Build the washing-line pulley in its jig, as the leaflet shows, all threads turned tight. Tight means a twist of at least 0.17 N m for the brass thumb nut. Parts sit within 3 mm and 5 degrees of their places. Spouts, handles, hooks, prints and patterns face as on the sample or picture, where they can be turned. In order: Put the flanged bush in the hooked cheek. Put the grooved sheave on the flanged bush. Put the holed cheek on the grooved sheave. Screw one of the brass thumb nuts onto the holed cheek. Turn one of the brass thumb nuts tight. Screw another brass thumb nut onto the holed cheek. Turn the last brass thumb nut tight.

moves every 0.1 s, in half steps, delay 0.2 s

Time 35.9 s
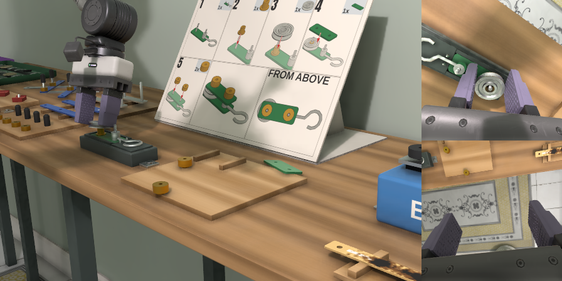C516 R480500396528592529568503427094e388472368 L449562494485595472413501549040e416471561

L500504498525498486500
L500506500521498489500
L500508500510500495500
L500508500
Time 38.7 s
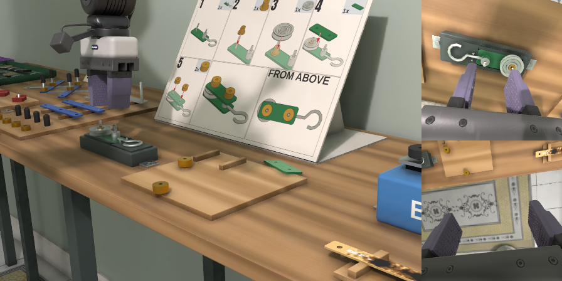C516 R480500396528592529568503427094e388472368 L463553487495599490446506584042e426477559

L585502459500568492500
L585504459500570492500
L585504459500570492500
L585504459502568494500
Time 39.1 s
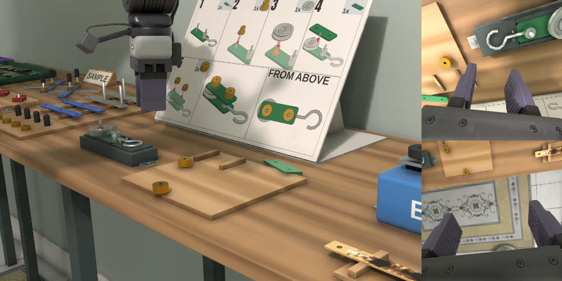C516 R480500396528592529568503427094e388472368 L479553479496600492489507599042e454484556

L585504459502568494500
L585504459502568494500
L583504461502570496500
L583504459502570496500
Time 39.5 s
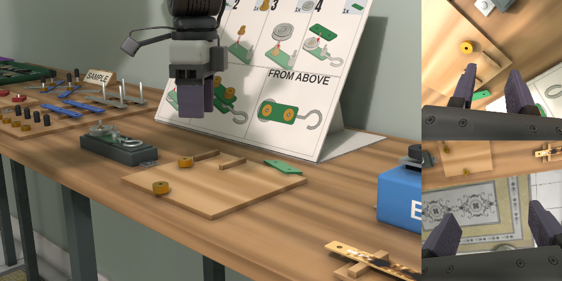C516 R480500396528592529568503427094e388472368 L497554470498600496540505592042e479484548

L583506459502568496500
L581510461502566496500
L570514466502560498500
L556518471502548498500
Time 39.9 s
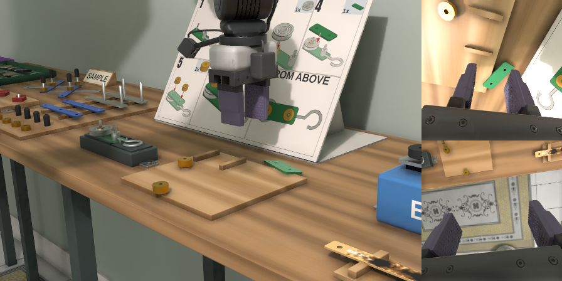C516 R480500396528592529568503427094e388472368 L515556462500600499580501560042e496482537

L535520482502532498500
L519520491500518500500
L506514498500508500500
L502504498
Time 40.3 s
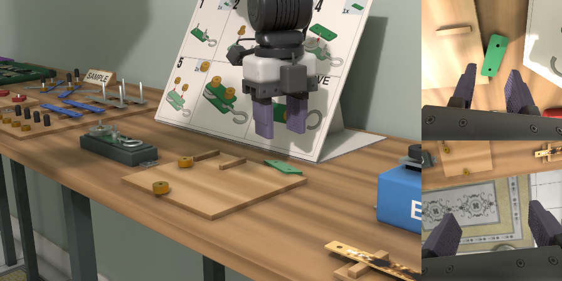C516 R480500396528592529568503427094e388472368 L524560457500600500593500537042e502481529

hold
hold
L500510498494504506500
L500522496489506513500
L502530494485508517500
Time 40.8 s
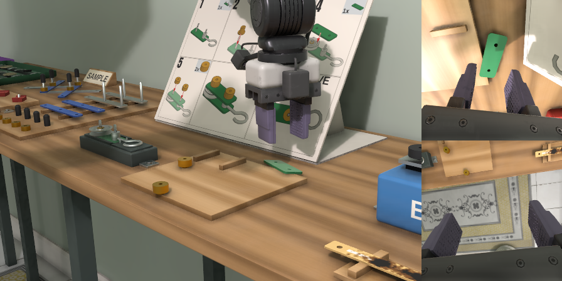C516 R480500396528592529568503427094e388472368 L525561457500600499593501536042e502481528

L502534492483508517500
L500530496489506511500
L500524500496504506500
L500520500
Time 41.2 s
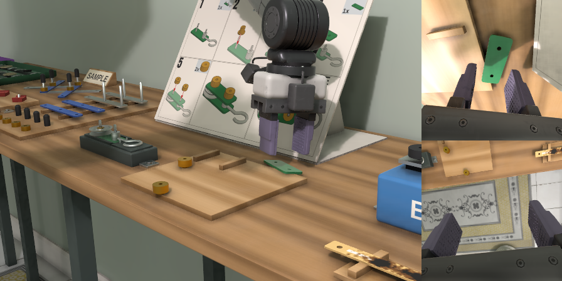C516 R480500396528592529568503427094e388472368 L525568456487598489594516529042e502482526

L500516500
L500510500
hold
hold
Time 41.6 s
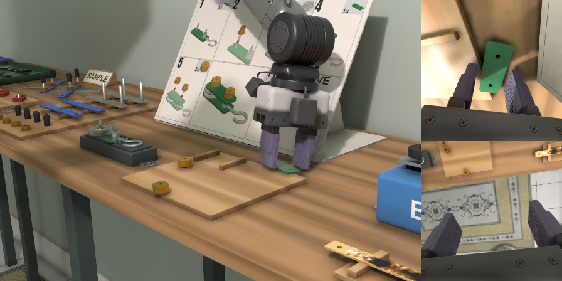C516 R480500396528592529568503427094e388472368 L525572456486598488594517528042e501483524

hold
L500500500500500500460
L500500500500500500460
L500500500500500500460
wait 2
L500500500500500500468
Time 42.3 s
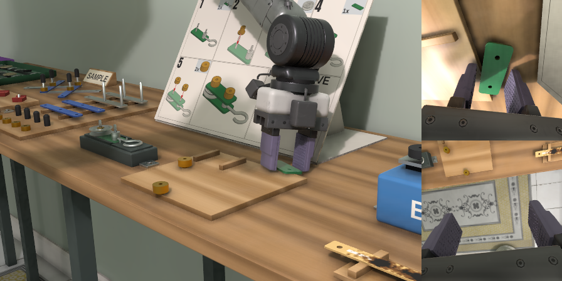C516 R480500396528592529568503427094e388472368 L525572456486598488594517528032e501483523

hold
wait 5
L500480502500498500500
L494460504500496500500
L471446516502492498500
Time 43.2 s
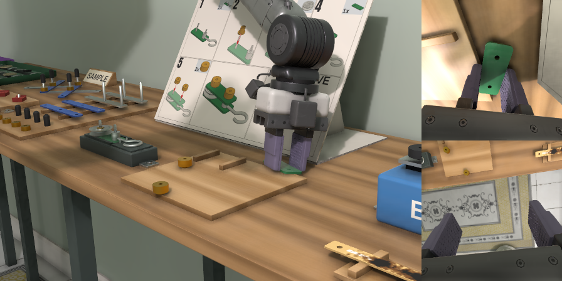C516 R480500395528592529568503427094e388472368 L525570456486598488594517529030e501483525

L442446528504488496500
L419460541506486496500
L407476548508484499500
L403488550506484496500
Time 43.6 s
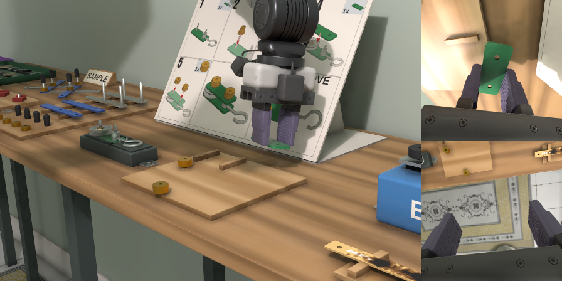C516 R480500396528592529568503427094e388472368 L514560461489599490592514537030e499479537

L403492550506484496500
L401494550506484496500
L401496548506484496500
L401496550506486496500
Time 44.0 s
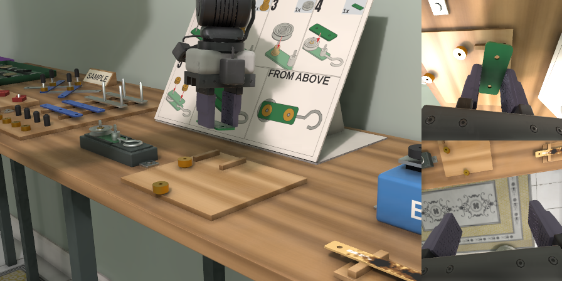C516 R480500396528592529568503427094e388472368 L496558471493599493588510547030e489479550

L403496550506486496500
L405496550504484494500
L407498546504484494500
L417502541504486496500
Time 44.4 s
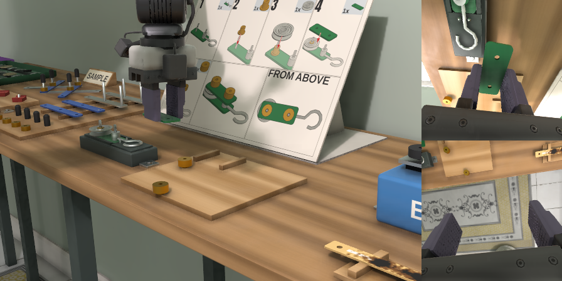C516 R480500396528592529568503427094e388472368 L474557482496600497582505557030e475478559

L434508532504490496500
L456512523502494498500
L473514512502496500500
L490510505
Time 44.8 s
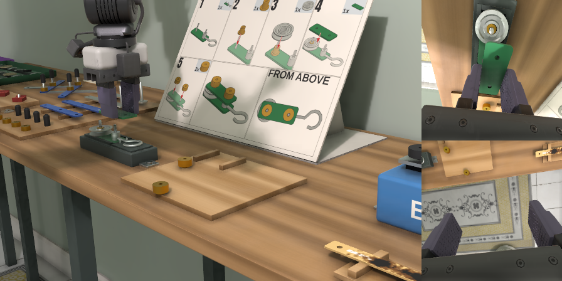C516 R480500396528592529568503427094e388472368 L458558490500600499576500565030e463477564

hold
hold
hold
L500502500
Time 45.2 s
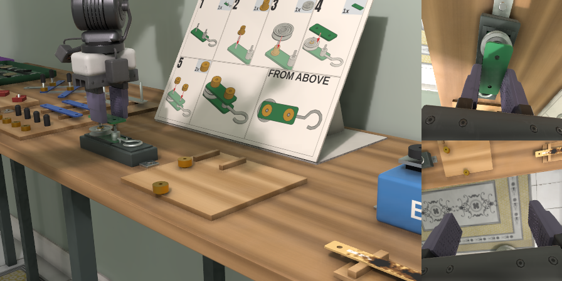C516 R480500396528592529568503427094e388472368 L456559491500600500576500565030e462477564

L500504500498500500500
L500506500
L502508500
L500510500
L500510500
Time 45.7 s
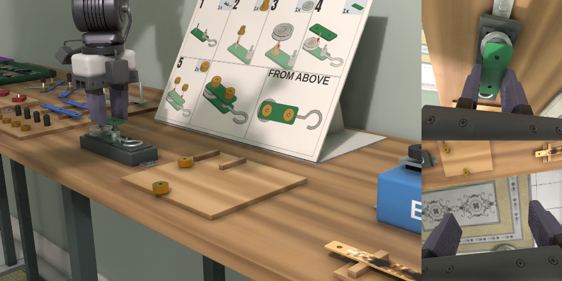C516 R480500396528592529568503427094e388472368 L456561491500600499576501565030e462477564

L500508500
L500508500
L500508500
L500510500
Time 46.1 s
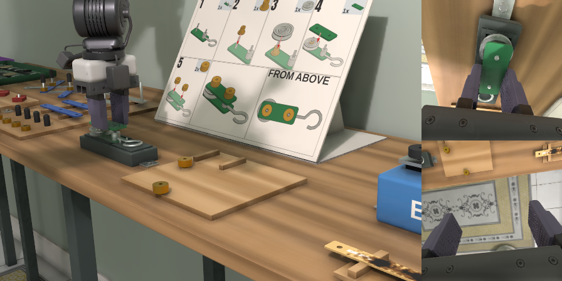C516 R480500396528592529568503427094e388472368 L456562491500600499576501565030e462478563

hold
L500502500
hold
hold
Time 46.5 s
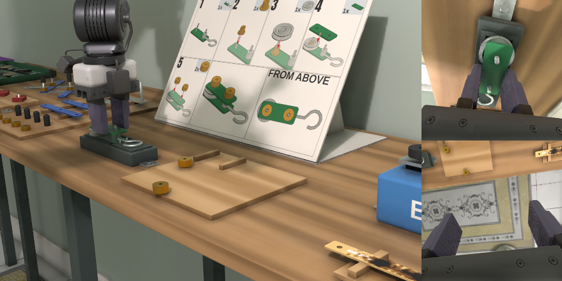C516 R480500396528592529568503427094e388472368 L456564491500600499576501565030e461478563

L500502500500500500510
L500500500500500500509
hold
hold
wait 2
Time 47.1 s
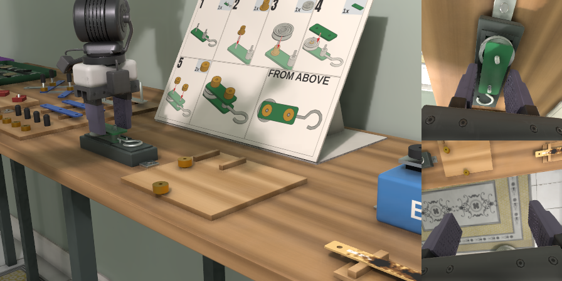C516 R480500396528592529568503427094e388472368 L456564491500600499576501565039e461478563

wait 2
L500480500
L502462498500502500496
L515456487500514500500
L530460472500526500500
L543474461500534500500
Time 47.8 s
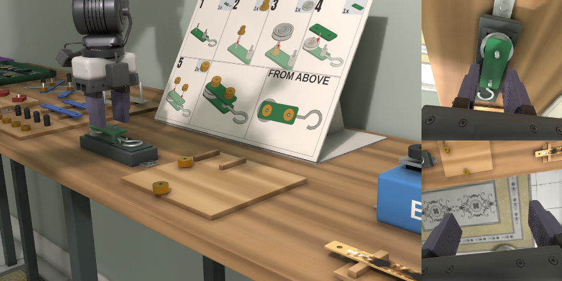C516 R480500396528592529568503427094e388472368 L456559491500600499577501564035e464477564

L547490457500538500500
L551498453500538500500
L551500453500538500500
L551502453502538500500
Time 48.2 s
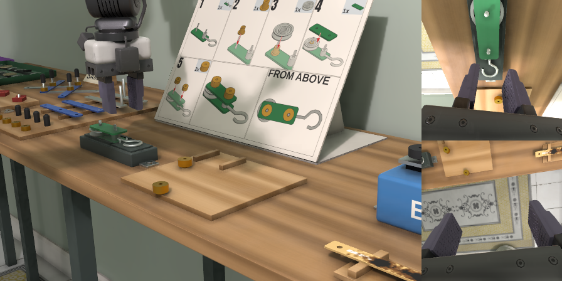C516 R480500396528592529568503427094e388472368 L467554481500600499592501539035e476479557

L549504453502538500500
L549506453500536500500
L549508455500536500500
L549512455500536500500
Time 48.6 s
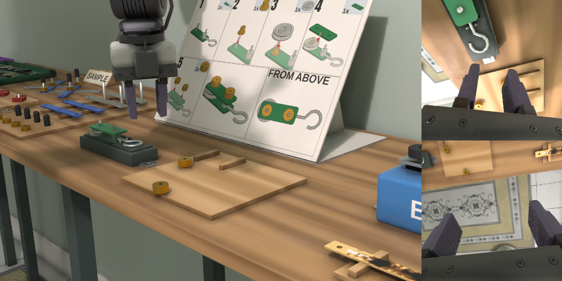C516 R480500395528592529568503427094e388472368 L478555471500600500599500511035e487481547

L545518459500534500500
L532522472500526500500
L517520485500516500500
L504512494
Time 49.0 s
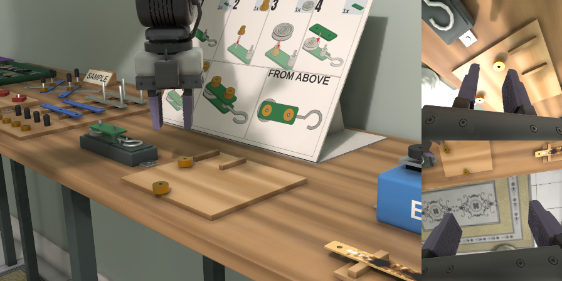C516 R480500395528592529568503427094e388472368 L487559462500600500599500487035e494482538

hold
hold
L502516498498488500500
L502532498500476500500
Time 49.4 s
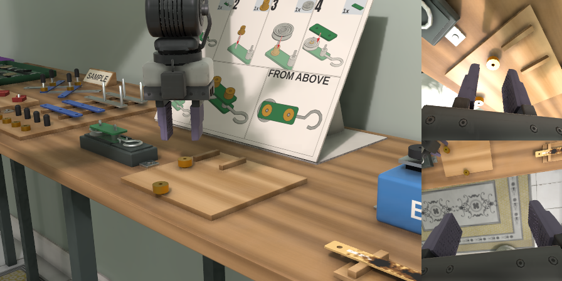C516 R480500396528592529568503427094e388472368 L487560462500600500599500484035e494483537

L500540498500476500500
L500538498500482500500
L502532500500490500500
L502522500
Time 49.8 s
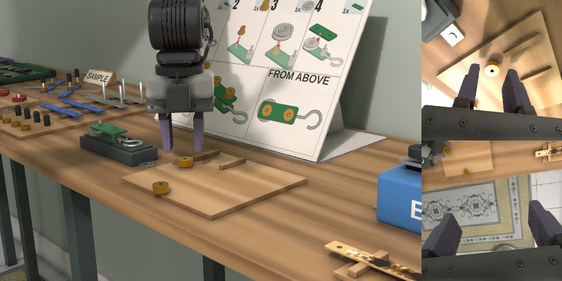C516 R480500396528592529568503427094e388472368 L488567461500600500600500498035e490486535

L500512500
hold
hold
hold
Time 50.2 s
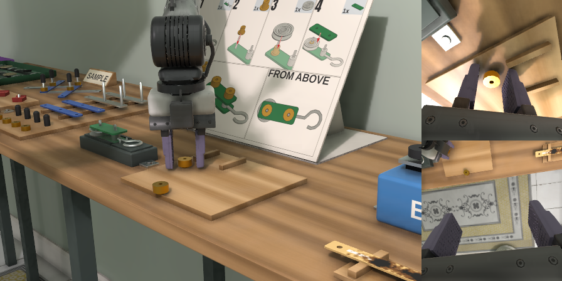C516 R480500396528592529568503427094e388472368 L488571461500600500600500501035e489487534

L500500500500500500466
hold
hold
hold
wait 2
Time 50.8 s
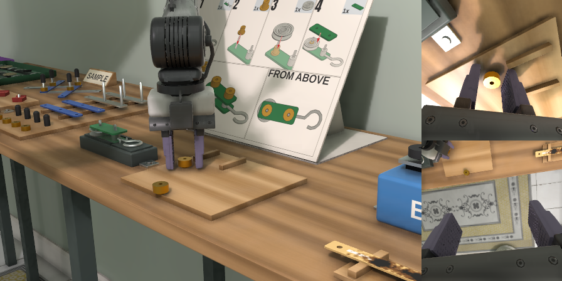C516 R480500396528592529568503427094e388472368 L488571461500600500600500501023e489487534

hold
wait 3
L500484500500496500500
L498466504500490500500
L485452517500472500500
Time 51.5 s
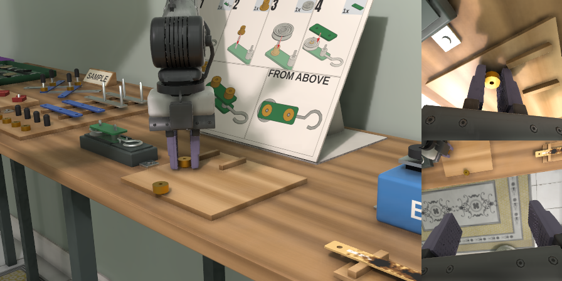C516 R480500396528592529568503427094e388472368 L488570461500600500600500502020e489487534

L468448532500452500500
L449458547500442500500e458490558
L440472556500436500500
L436484562500434500500
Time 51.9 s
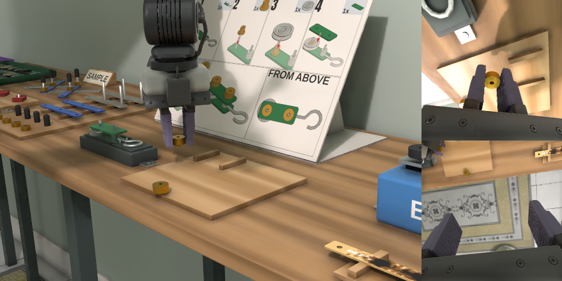C516 R480500396528592529568503427094e388472368 L482560467500600500595500532020e484484544

L434490562500434500500
L432492562500436498500
L434494562500436498500
L436498562500436500500
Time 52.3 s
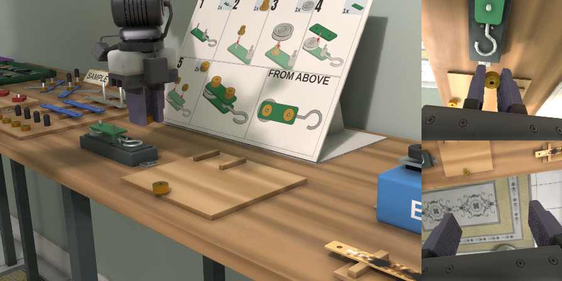C516 R480500396528592529568503427094e388472368 L469557479500600499572500569020e466482557

L438500558500440500500
L447502551500448500500
L457506541500458500500
L474512526500472500500
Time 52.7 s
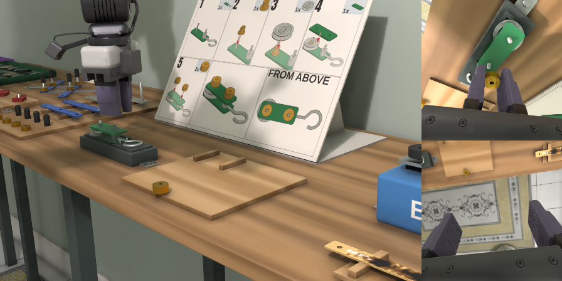C516 R480500396528591529568503427094e388472368 L456556492500600500534500594020e446475567

L483514515500486500500
L494508506500494500500
L498502502
hold
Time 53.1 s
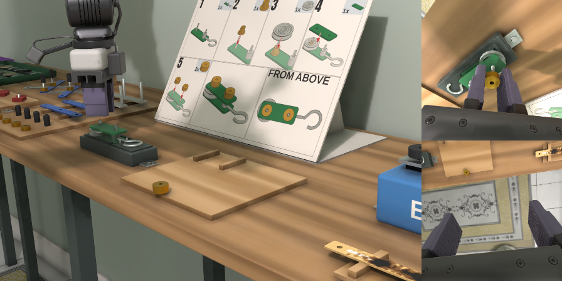C516 R480500396528592529568503427094e388472368 L450559497500600500516500599020e439473568

hold
L500502500
L500504500
L498506498
L498508498
